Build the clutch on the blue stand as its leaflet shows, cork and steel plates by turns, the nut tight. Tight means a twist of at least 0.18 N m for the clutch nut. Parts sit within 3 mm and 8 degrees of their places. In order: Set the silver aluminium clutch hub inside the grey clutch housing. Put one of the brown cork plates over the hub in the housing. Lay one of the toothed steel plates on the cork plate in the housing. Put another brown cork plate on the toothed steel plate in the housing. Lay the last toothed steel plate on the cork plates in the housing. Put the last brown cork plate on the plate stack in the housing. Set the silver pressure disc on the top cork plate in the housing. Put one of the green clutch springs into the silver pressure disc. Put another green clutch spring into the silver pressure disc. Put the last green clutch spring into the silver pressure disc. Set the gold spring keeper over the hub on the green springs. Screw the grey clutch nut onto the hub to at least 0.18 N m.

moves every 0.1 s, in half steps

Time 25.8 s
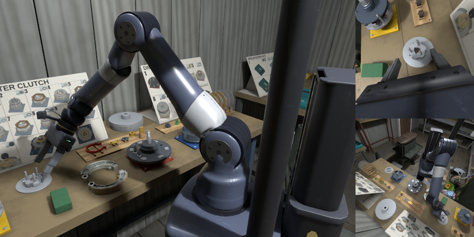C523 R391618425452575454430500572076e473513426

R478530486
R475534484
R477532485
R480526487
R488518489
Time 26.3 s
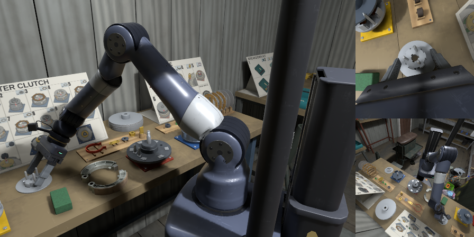C523 R384626421452575454430500572076e466520426

R497508494
hold
hold
R502498501500500500460
R502498501500500500460
R502498501500500500460
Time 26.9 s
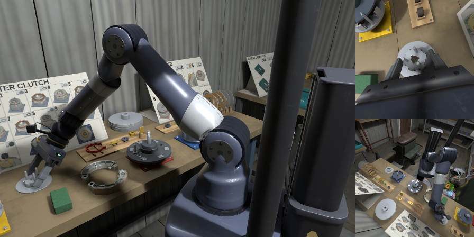C523 R384627420452575454430500572063e465521426

R503498499500500500460
R503498499500500500490
R503498499500500500490
R502498501500500500490
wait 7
R503496499
hold
hold
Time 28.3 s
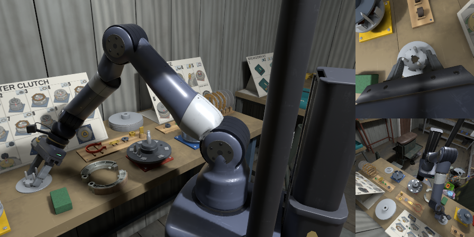C523 R384627420452575454430500572057e465521425

R504492500
R508470502
R518448505499502502500
R549440511499514502500
R581448520498526499500
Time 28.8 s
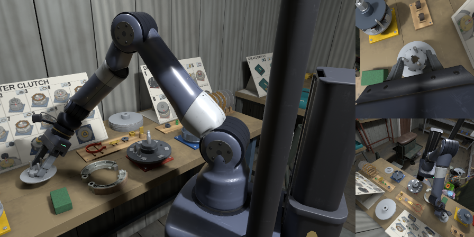C523 R391617422449574457436500577057e472513424

R600454526498536499500
R604460527500540500500
R610460529500544500500
R611460530500548500500
R613460531500550500500
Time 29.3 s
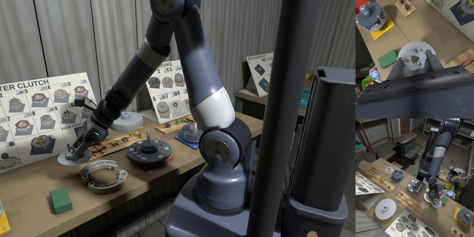C523 R420606429436574481471500596057e498496417

R617460533501554498500
R615460532499552497500
R616460531498550499500
R618460532500548500500
R613462531500544500500
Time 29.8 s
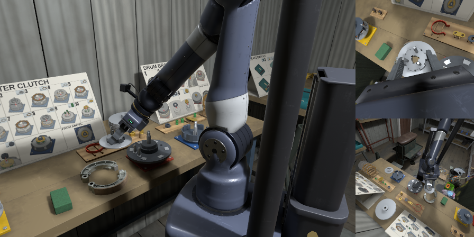C523 R448596437433574509513500599057e530487400

R603466528500536500500
R588472524501528498500
R553482516501516498500
hold
hold
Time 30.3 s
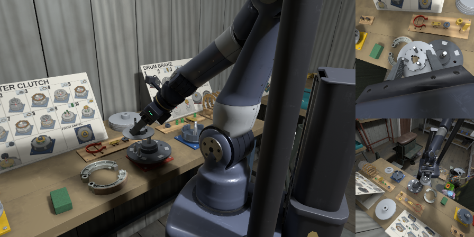C523 R466590441437574522533500594057e547490382

R499500502
hold
B496495500
B489487500
B481477500
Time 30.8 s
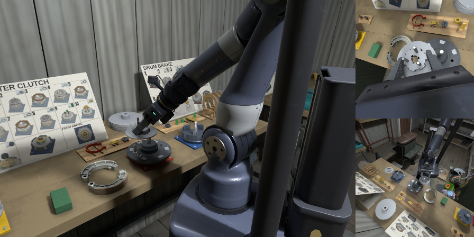C523 R470590443437574522533500594057e549490384

B474468499
B469461499
B464456499
B460452499
B459450499
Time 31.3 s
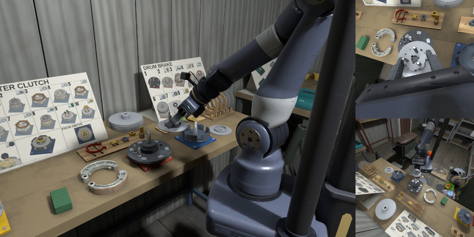C523 R497590457437574523534500594057e574490397

B459450500
B461452500
B464456499
B469461499
B474468500
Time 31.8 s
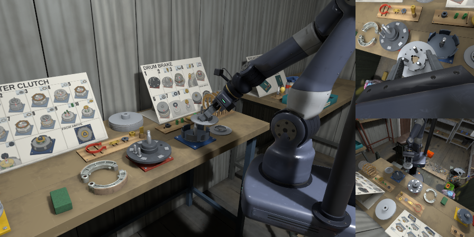C523 R525590472437574523534500594057e602490411

B480476500
B488485500
B495494500
hold
hold
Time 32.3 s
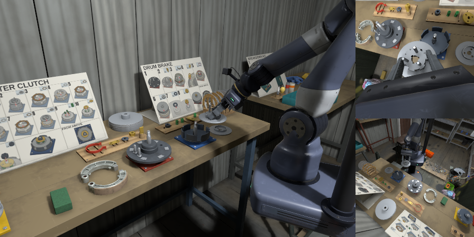C523 R531590475437574523534500594057e611490416

hold
hold
R500520500
R501540498
R503548499
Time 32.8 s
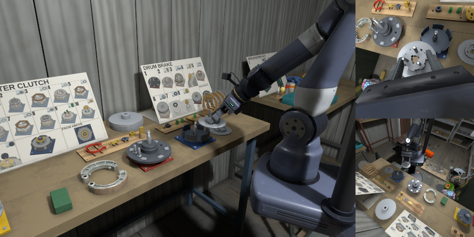C523 R531596474437574523534500594057e607489419

R504542500500498500500
R504524500
R502508501500500500500
hold
hold
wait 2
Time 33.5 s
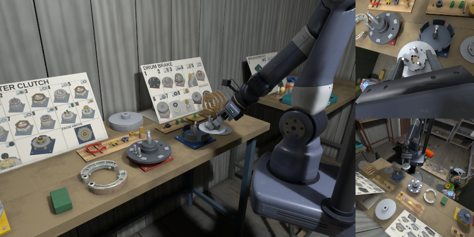C523 R531600474437574522533500594057e601488426

R500500500
R498500499
hold
hold
hold
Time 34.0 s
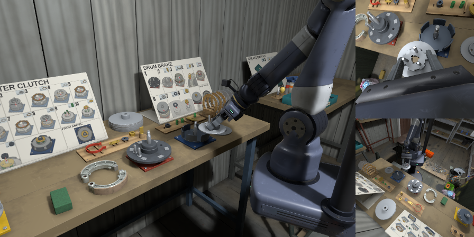C523 R531601474437574522533500594057e601488426

R488500525
R476498551
R466498568
R462498575500498500500
R460498579
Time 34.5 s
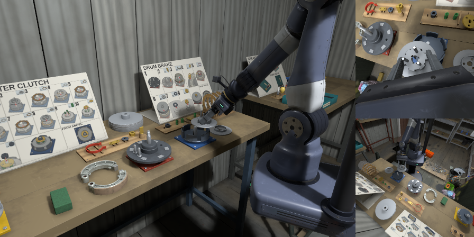C523 R523601489437575521532501595057e591487437

R461498577
R471506560499500502500
R479516541
R490512522
hold
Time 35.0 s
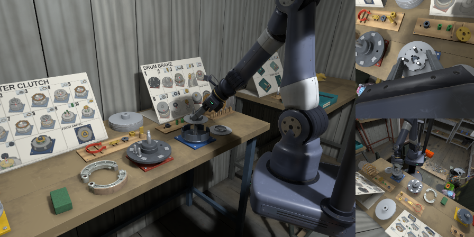C523 R517603501436574520532501595057e582490450

hold
hold
hold
hold
R503516499
R504532497
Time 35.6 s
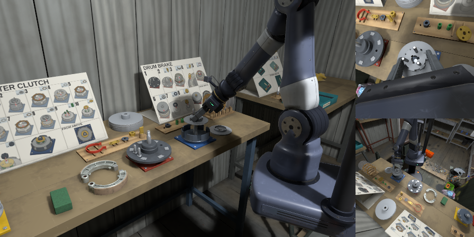C523 R518606501436574520532501595057e582490451

R503538499
R503534499
R503528499
R501520498
R500510500
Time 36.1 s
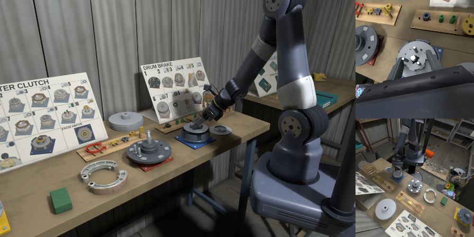C523 R518613500436574520532502595057e576493459

hold
hold
hold
R502514501
R502530501
R502534501
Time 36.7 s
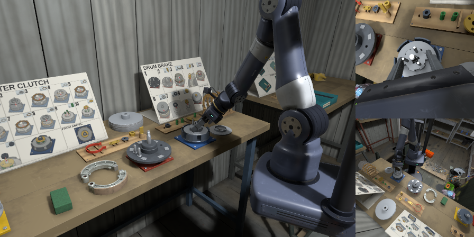C523 R517617500436574520532502595057e574495462

R502528501501500498500
R503516499
hold
hold
R502498501
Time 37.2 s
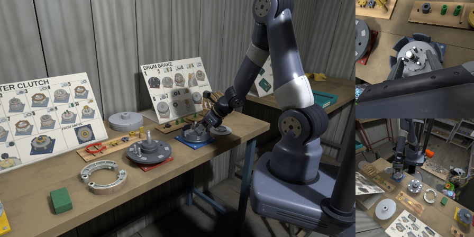C523 R518621500437575520532501595057e571497466

R502498501500500500510
R502498501500500500509
hold
hold
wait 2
R501472498
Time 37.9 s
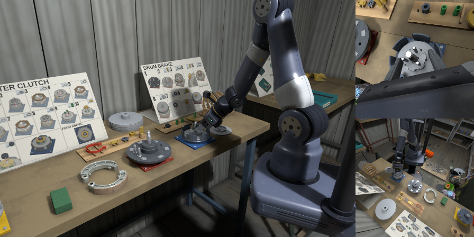C523 R518621501437575520532501595066e571497466

R500444500
R501426503
R500426509500500500470
R501436519501498494500
R504458525504496489500
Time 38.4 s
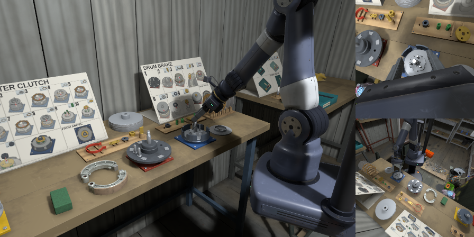C523 R518604503438576521531500595055e582490451

R505472532507496483500
R505480535510496478500
R506484542512494475500
R509488546514492471500
R508488551515492469500
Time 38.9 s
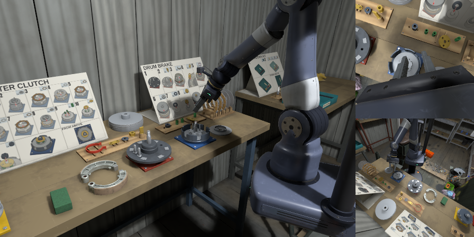C523 R519598513453585525524485596036e583490449

R510486556517490466500
R512486560521490459500
R513484567525488452500
R514478581529486445500
R515476591531484437500
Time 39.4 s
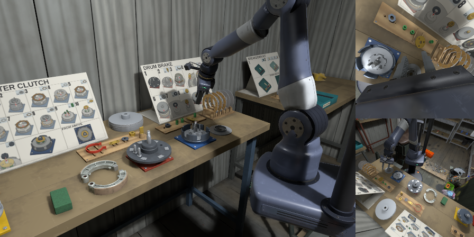C523 R521594528481591537506463593036e576492455

R518486599536482428500
R518502602538480425500
R520524603537480427500
R521542601535480430500
R522544583528484447500
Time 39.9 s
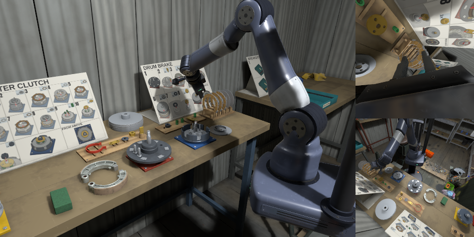C523 R527596558530568567456448573036e557505471

R522534558521490463500
R517518528511496481500
R508508507
hold
hold
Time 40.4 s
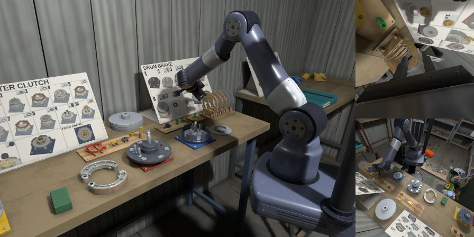C523 R530601566538555574444450566036e551512477

hold
hold
hold
R504498497
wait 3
R508510514500498500500
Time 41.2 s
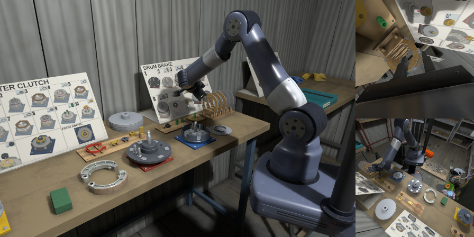C523 R530601566538556574444450566036e552512477

R514520528500496500500
R515522534
R511518529500498500500
R511516522
R511512518
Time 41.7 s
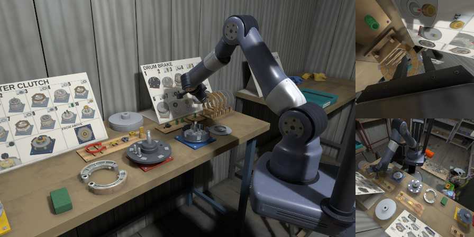C523 R533606573536556575442450565036e552516482

hold
hold
hold
R503498499500500500464
hold
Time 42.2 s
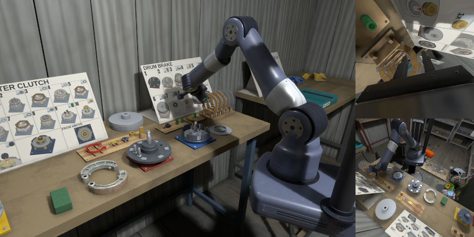C523 R534607575536556575442450565031e552516483

hold
hold
R501500498
hold
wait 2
R501474498
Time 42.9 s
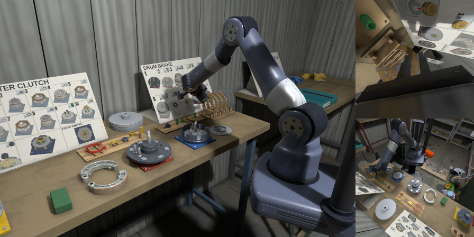C523 R534607575536556575442451565022e552516483

R502446497499500502500
R499428486497500505500
R494434469490500510500
R485464437475500527500
R477494407461502545500
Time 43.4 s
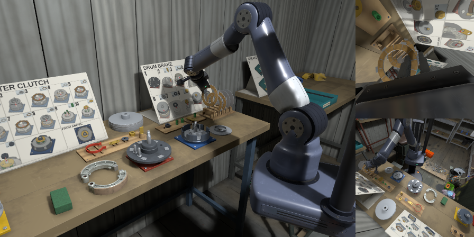C523 R531593565527569567450451571022e559506474

R473508400455500548500
R473510409455500548500
R476510416457500547500
R478508421458500545500
R477506423458500545500
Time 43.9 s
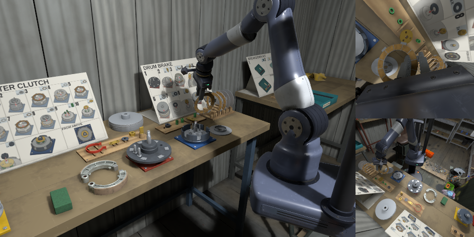C523 R524596542491593535469464588022e571496464

R476506425458500545500
R476508425458500545500
R476512425458498545500
R474520419457498547500
R476526420461500545500
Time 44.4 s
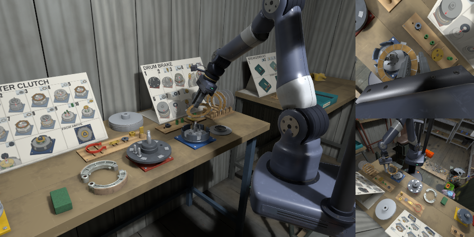C523 R517599521452588500479488597022e577494463

R482534437465500538500
R488536456472500530500
R494526478483500518500
hold
hold
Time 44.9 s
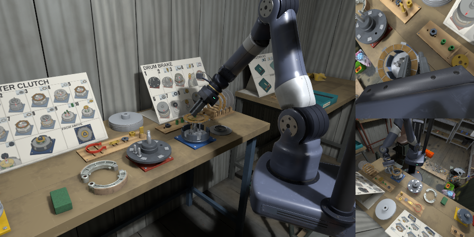C523 R515605513437576487480500598022e576498470

hold
R500506496513500505500
R499516493525502509500
R502532492521502507500
R503544495512500502500
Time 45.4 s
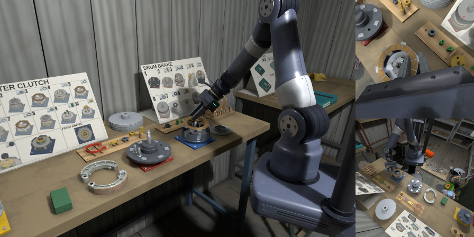C523 R515611512434575497481486597022e576497469

R502542497
R501530498
R501522498
R502518501
R503512499
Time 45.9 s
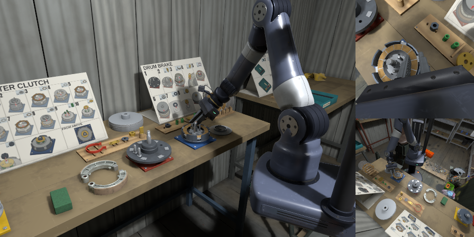C523 R515618512434575498481485597022e573501475

hold
hold
R500498500500500500500
R500498500500500500510
R500498500500500500505
hold
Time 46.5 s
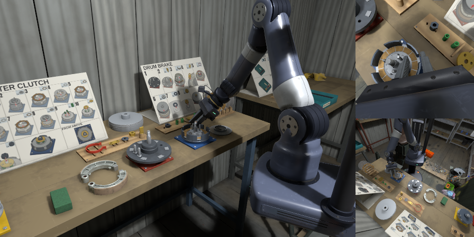C523 R515618512434575498481485597027e573501475

R501500498
hold
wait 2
R500472500
R503444502502498501540
R515428515510492503540
